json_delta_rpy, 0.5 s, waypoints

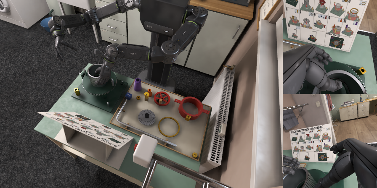R 531 -400 280, 8 82 -57, 100 -10 0, 81, tips 13 -10 103, 18 89 104, 3 90 105, -11 90 102, -24 88 86. L 563 -216 202, 7 -67 -74, -80 -48 36, 51, tips 13 -7 104, 18 -70 105, 3 -71 105, -10 -71 102, -23 -73 92. Base. Camera 1048 242 981, -52 -19 -83, -39 92 4

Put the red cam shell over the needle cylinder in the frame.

{"right": {"rotation": {"roll": -0.1, "pitch": 0.0, "yaw": 0.0}, "thumb": {"thumb_x": -0.1, "thumb_y": 0.1, "thumb_z": 0.0}, "index": {"index_x": 0.0, "index_y": -0.1, "index_z": 0.0}, "ring": {"ring_x": 0.0, "ring_y": -0.1, "ring_z": 0.0}}, "left": {"position": {"x": -0.9, "y": 8.5, "z": 40.8}, "rotation": {"roll": 0.0, "pitch": 0.1, "yaw": 0.0}, "grip": 0.62, "thumb": {"thumb_x": 0.1, "thumb_y": -0.1, "thumb_z": 0.0}, "index": {"index_x": -0.1, "index_y": -0.3, "index_z": 0.2}, "middle": {"middle_x": 0.0, "middle_y": -0.2, "middle_z": 0.0}, "ring": {"ring_x": -0.5, "ring_y": -0.2, "ring_z": 0.0}, "little": {"little_x": 0.0, "little_y": -0.1, "little_z": 0.0}}}
